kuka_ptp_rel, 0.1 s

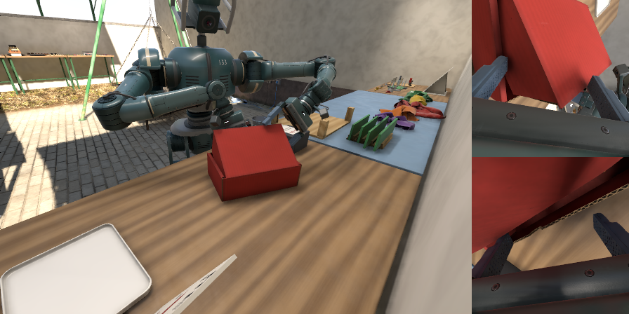R joints 75 22 -79 117 -113 82 -65, 383 39 75, 21 33 -92, -33 -86 -39, 109. L joints 106 65 -113 111 -43 42 -163, 447 147 138, 14 -78 -61, -15 -63 76, 109. Torso joints 328. Base. Camera 1017 -212 398, -83 32 -46, 34 94 3

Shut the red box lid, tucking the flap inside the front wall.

R: PTP_REL {A1 0.00, A2 -0.02, A3 -0.04, A4 0.21, A5 -0.06, A6 0.07, A7 0.22}
R: GRIP(110.0)
L: PTP_REL {A1 2.68, A2 -2.51, A3 -2.12, A4 0.74, A5 -4.70, A6 0.10, A7 6.03}
L: GRIP(109.9)
